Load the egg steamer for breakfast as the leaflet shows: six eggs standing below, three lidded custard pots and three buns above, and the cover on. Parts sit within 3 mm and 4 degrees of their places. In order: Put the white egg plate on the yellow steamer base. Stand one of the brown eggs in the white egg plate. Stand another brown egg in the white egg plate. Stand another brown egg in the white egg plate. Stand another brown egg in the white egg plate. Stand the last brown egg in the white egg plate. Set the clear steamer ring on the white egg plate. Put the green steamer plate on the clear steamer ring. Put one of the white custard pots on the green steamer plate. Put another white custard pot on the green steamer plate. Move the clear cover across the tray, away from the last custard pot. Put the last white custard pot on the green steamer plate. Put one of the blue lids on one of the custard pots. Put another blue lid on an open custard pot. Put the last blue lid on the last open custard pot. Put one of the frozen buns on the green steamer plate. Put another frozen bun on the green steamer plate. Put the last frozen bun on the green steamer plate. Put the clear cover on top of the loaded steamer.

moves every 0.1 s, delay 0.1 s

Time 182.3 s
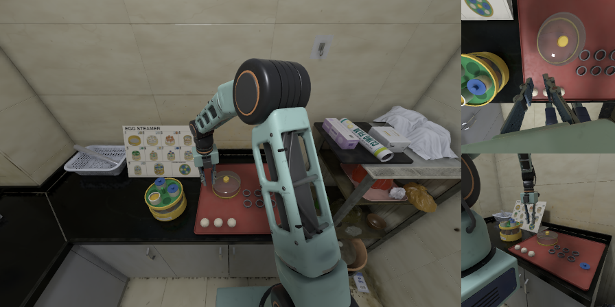C542 R479649372500600500596500527027e516527313

R551511496
R552512496
R551513496
R551513496
R552514496500499500500
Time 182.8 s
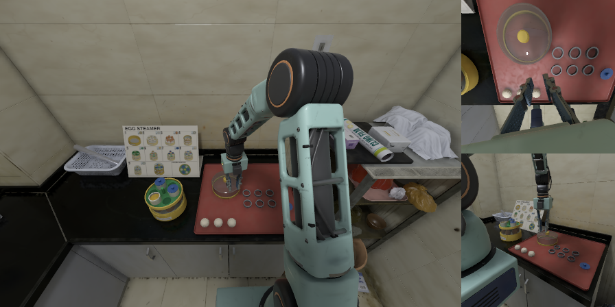C542 R510657369500600500596500527027e531523312

R552514496
R551515496
R550514496
R551515496
R551516496e528508504
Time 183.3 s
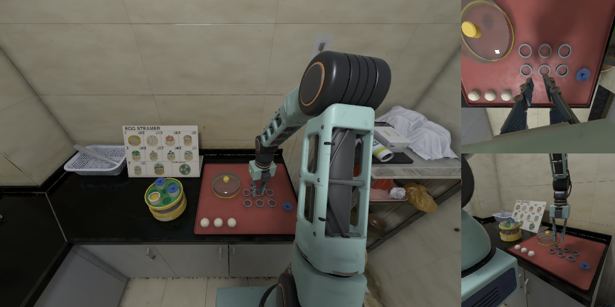C542 R539665367500600500596500528027e545526314

R549516496e529510504
R548516497e527511503
R547517496e526512504
R542516497e524512503
R535514498
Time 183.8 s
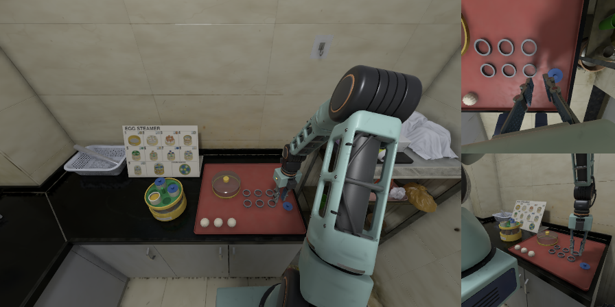C542 R564674365500600500596500528027e561532315

R524511498
R515506499
R508503499
R504501500
R501501500
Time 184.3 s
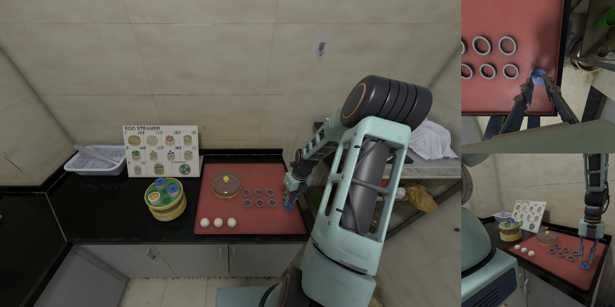C542 R572677365500600500596500527027e566534316

hold
hold
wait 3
R501506499
R501511499
R500513500
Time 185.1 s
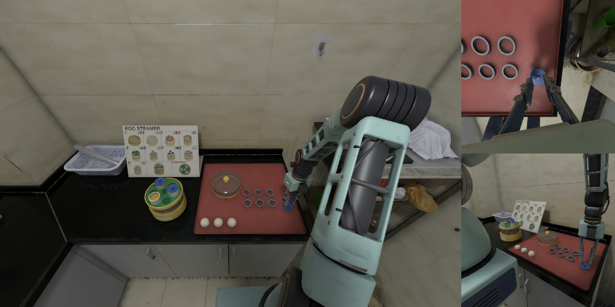C541 R572678365500600500596500527027e566535317

R500510500
R500505500
hold
R500500500
hold
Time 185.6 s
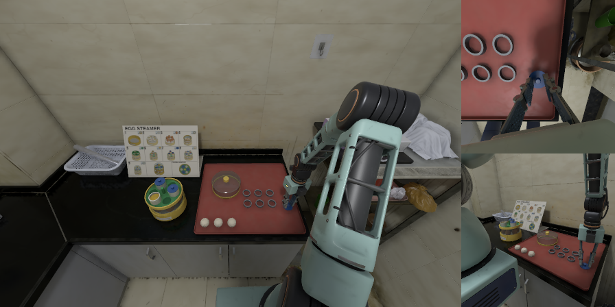C542 R572683364500600500596500527027e566538319

hold
R500500500500500500473
hold
hold
hold
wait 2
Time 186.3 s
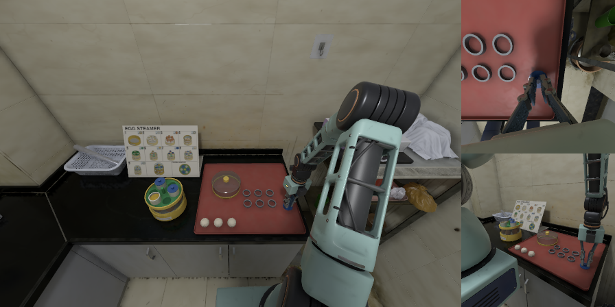C542 R572683364500600500596500527012e566538319

R500499500
R500494500
R499488500
R495480500
R489474499
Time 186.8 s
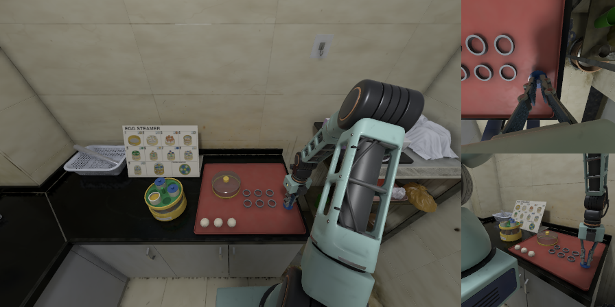C542 R572679364500600500596500527012e565534316

R475472498
R461473498
R454475498499499500500
R453478497
R452480498500499500500
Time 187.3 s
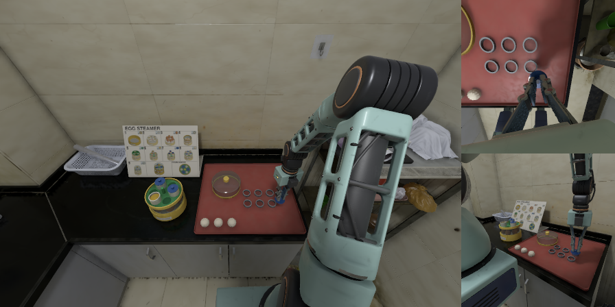C542 R554665363501600500596499528012e552524310

R450481497
R449481498
R451483497500499501500
R451484497
R450485498499499500500
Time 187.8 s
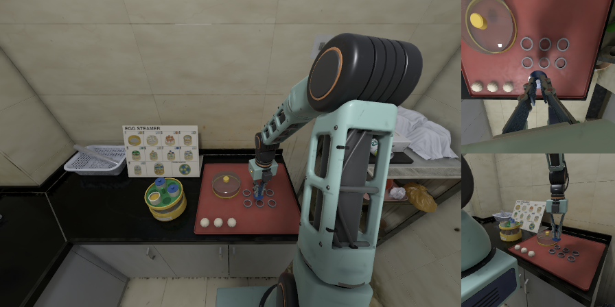C542 R527654362501600501596499530012e538518304

R450486498499499500500
R450486498
R449486497500499501500
R449488497
R449489498500499500500
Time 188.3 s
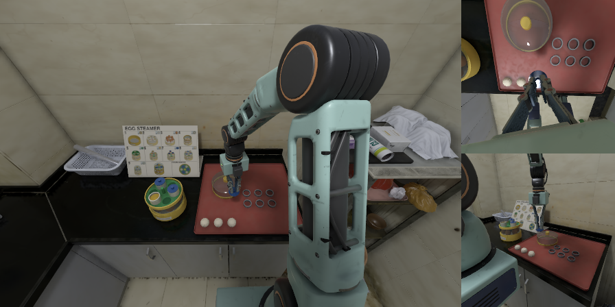C542 R502647360501600500595499531012e529517303

R448489498
R448490497
R448492497500499501500e482507506
R449493498e482508507
R448494498501499501500e478510507
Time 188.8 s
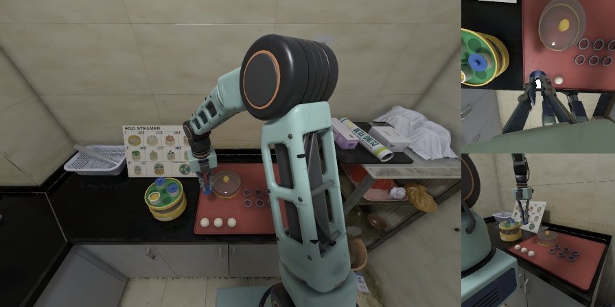C542 R471641359501600500595499532012e516521305

R447495497
R447497497500499500500
R448499497
R447502497500499501500
R449505497
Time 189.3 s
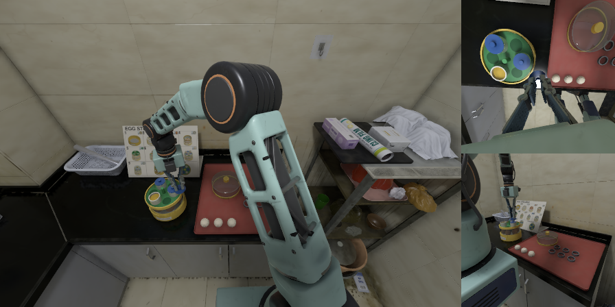C542 R441640357501600499594499534012e500530309

R453506498501499501500
R460508498
R469509498
R481507499500499501500
R489504500
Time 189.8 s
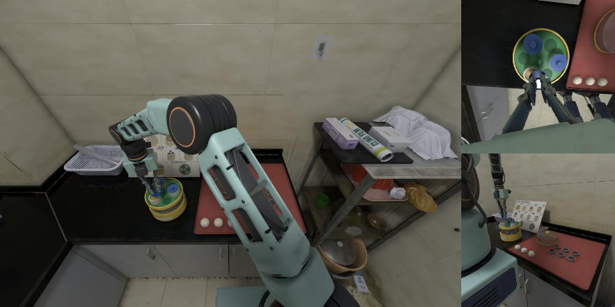C542 R420643356501600500594499535012e487541312

R495501501
R498501500
hold
hold
hold
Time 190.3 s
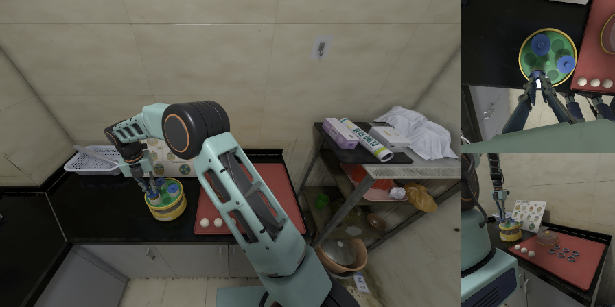C542 R418644356500600500593500535012e486542312

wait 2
R500504500
R500508500
R500510499
R500508499
R500507500
R500506501
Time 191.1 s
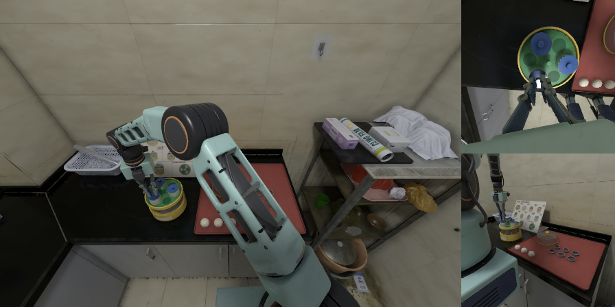C542 R418648356500600500593500535012e485544313

R500504500
hold
hold
R500500500500500500512
hold
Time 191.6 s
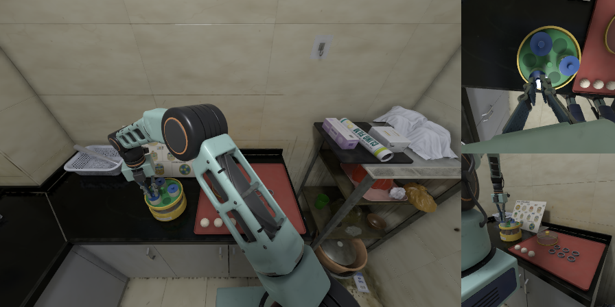C542 R418650356500600500593500535012e485544313

hold
hold
R500497500
R500492500
R501486500
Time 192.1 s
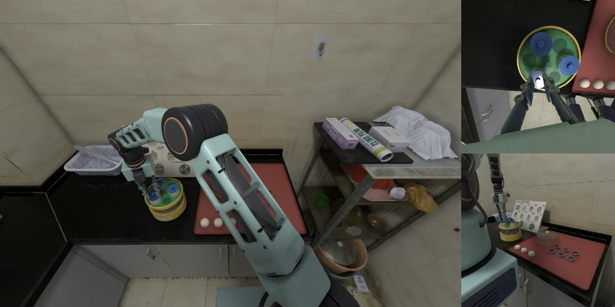C542 R418649356500600500593500535024e486543312

R502480500
R511477497500499500526
R527481493500497500500
R540488491500495500500
R546498489500494500500
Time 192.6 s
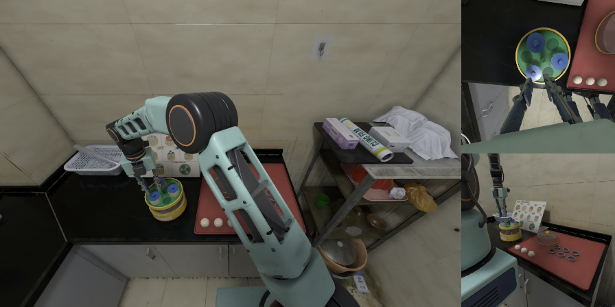C542 R426639354500600501592500538040e495532308

R546508488500494500500
R546515488499494499500
R544522489499494499500
R541527490499493499500e519494503
R537531491500493500500
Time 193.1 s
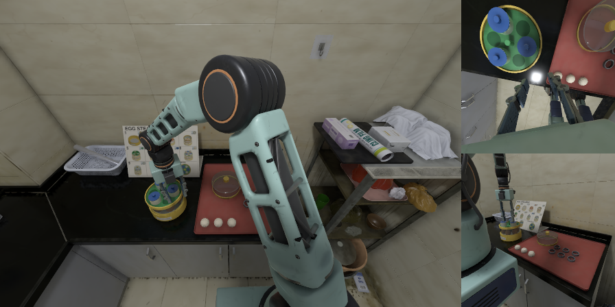C542 R451646347500600501587500549050e508523305

R535536492500494500500
R530537493500494499500
R526539494499494499500
R519535495500494500500
R514530496500494500500
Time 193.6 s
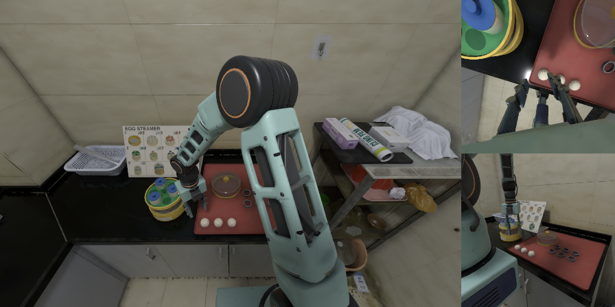C542 R466664344500600500581500559050e510526310

R509521497500494500500
R506513499500496500500
R503507500
R501503500
hold
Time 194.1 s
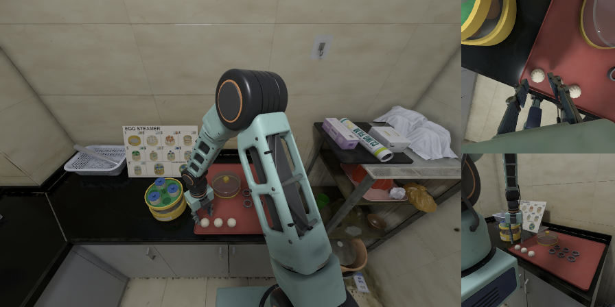C542 R471675343500600500576500565050e509531315

R500500500500499500500
hold
hold
hold
hold
R500505499
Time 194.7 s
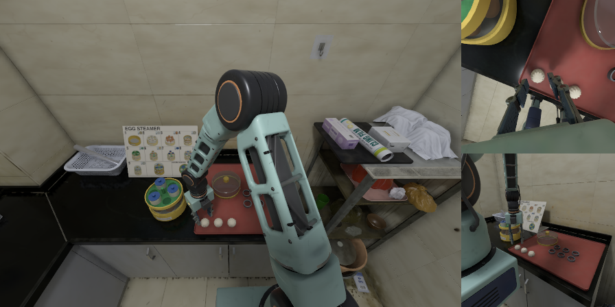C542 R471675343500600500575500566050e509531315

R499510499
R499514500
R499516501
R500514500
R500509500
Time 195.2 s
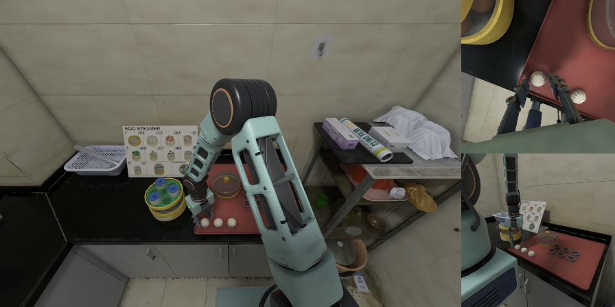C542 R471682342500600500575500566050e506534318

hold
hold
hold
R500500500500500500460
R500500500500500500460
R500500500500500500460
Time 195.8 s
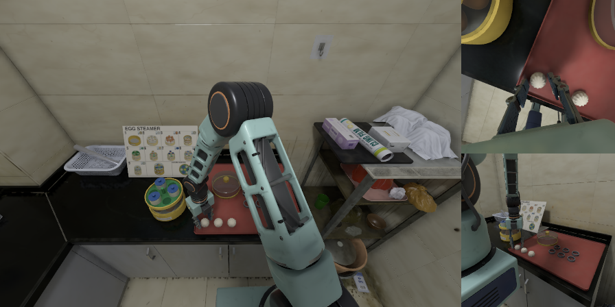C542 R471683342500600500575500566050e505536319

R500500500500500500460
R500500500500500500490
R500500500500500500490
R500497500500500500490
R500491500
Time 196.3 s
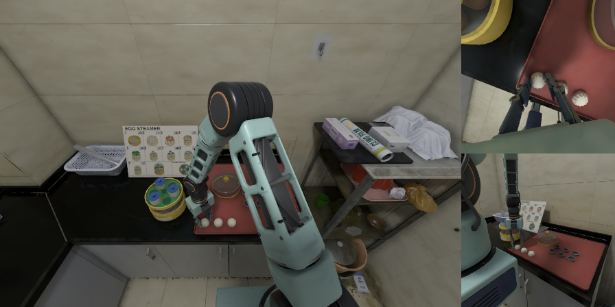C542 R471683342500600500575500566038e505536319

R500481500
R499469501
R495458504500498500500
R490452509500496500500
R483453514499494499500
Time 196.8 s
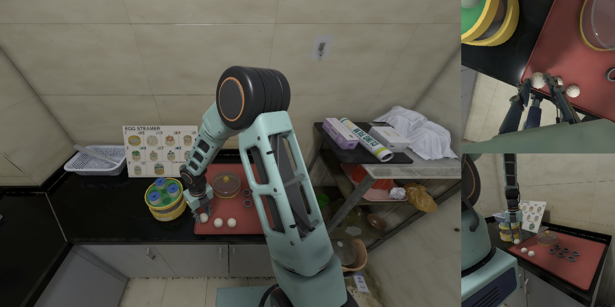C542 R469667344499600501574500567038e512526311

R477456519499493499500
R471460524499493500500
R467466527500493500500
R464472530500493500500
R461478532500493500500
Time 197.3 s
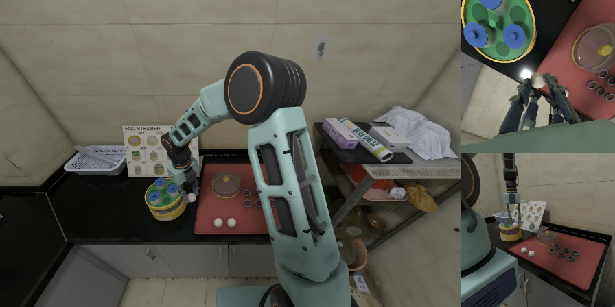C542 R457647354500600500566500575038e513525310

R461486533500494500500
R459492534501493501500
R463499531501493501500
R470506524501493501500
R479509517501494501500
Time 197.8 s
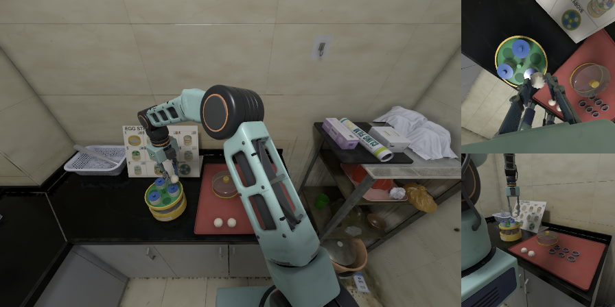C542 R436639371501600499556500583038e501540320

R488508511501496500500
R494505505501498500500
R497502502
R499501501
hold
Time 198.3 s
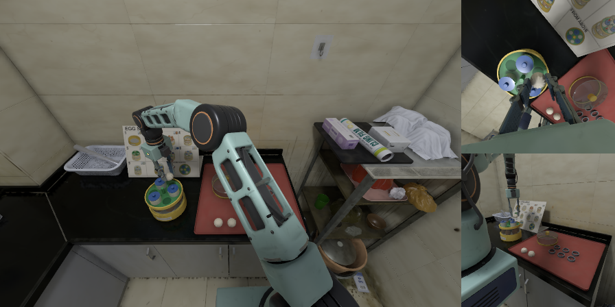C542 R429642377500600500550500587038e495549323

hold
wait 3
R500505500
R500512500
R500521500
R500525500
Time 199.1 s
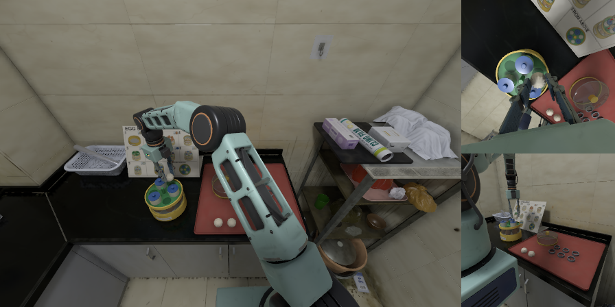C542 R429646377500600500550500587038e494551324

R500522499
R500515499e502507505
R500510500e502505504
R500508501
hold
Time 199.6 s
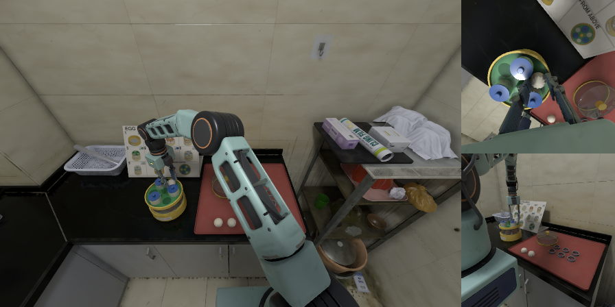C542 R429655377500600500550500587038e494554326

hold
hold
R500501500500499500510
R500501500500499500507
hold
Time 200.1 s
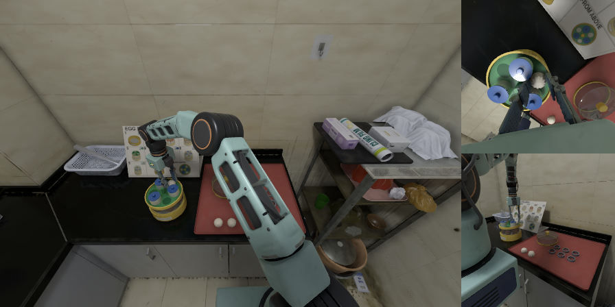C542 R429656377500600500549500587044e494555326

hold
R500496500
R500491500
R500484500
R500477500
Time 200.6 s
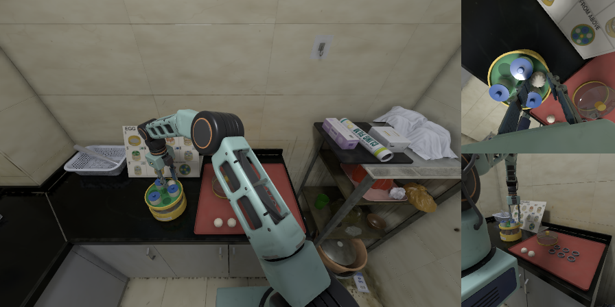C542 R429653377500600500549500587045e494553325

R503472498500501500500
R508470495
R518476489500502500505
R532487481499503500500
R541498476499505500500
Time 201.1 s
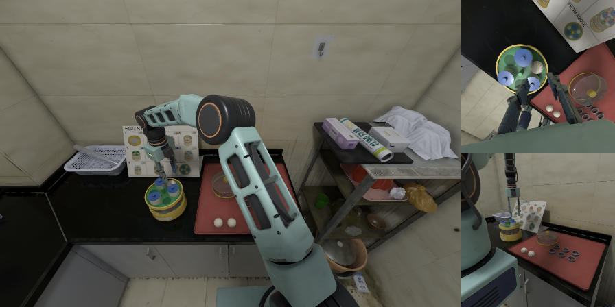C542 R435640373500600501551499586050e499544322

R544506474500506500500
R544512473500506500500
R543516475499506500500
R542521475499506499500
R540524476499506499500
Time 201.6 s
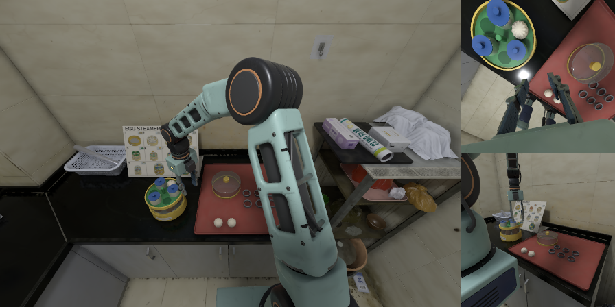C542 R461647358499600501561500579050e515525311

R538527477499505499500
R538531478499506500500
R534533480499506500500
R530535482499506500500
R524534485500505499500
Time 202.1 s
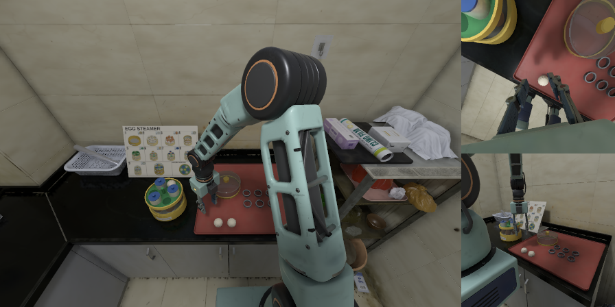C542 R480665346499600500570501572050e520524311

R518528489500505499500
R513522492500505500500
R508513496500504500500
R504507497
R501503499
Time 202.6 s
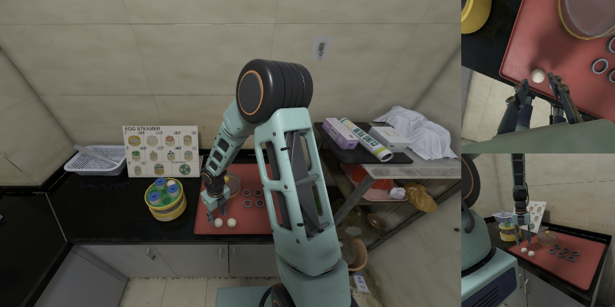C542 R487675343499600500575500566050e517527314

R500501500
hold
hold
R500500500
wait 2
R500505500
R499510500
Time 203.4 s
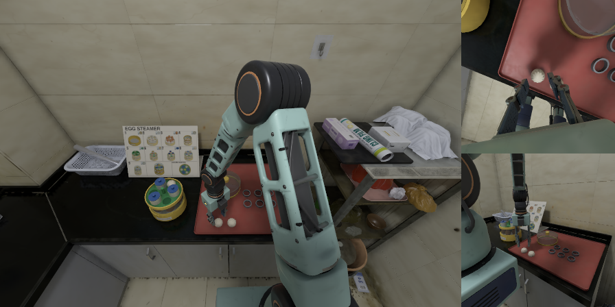C542 R487676343500600500575500566050e517528315

R499514500
R500516500
R500514500
R500509500
hold
